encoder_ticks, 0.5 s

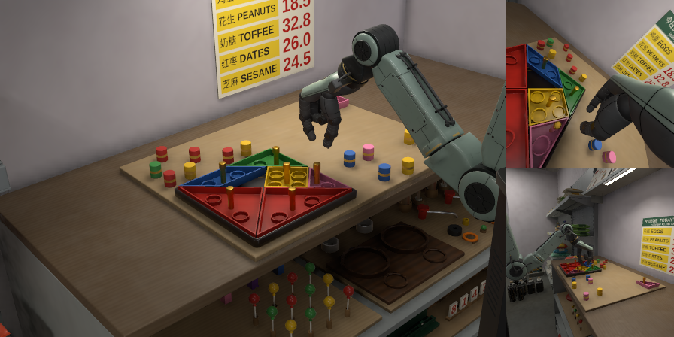R joints -42 5 128 -1 -94 1, 428 330 105, 2 1 -100, 76 65 3, 12, tips 19 34 149, 21 79 150, 8 51 87, -13 48 79. Torso joints 676. Base. Camera -898 451 726, 89 2 -46, 0 -100 -4
1574,2105,3499,2034,978,2056,12,19,34,149,21,79,150,8,51,87,-13,48,79,676,0,0,2048

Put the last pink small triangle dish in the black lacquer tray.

1742,2233,3325,2196,1008,1855,12,19,34,149,20,79,150,8,52,89,-13,48,80,676,0,0,2048
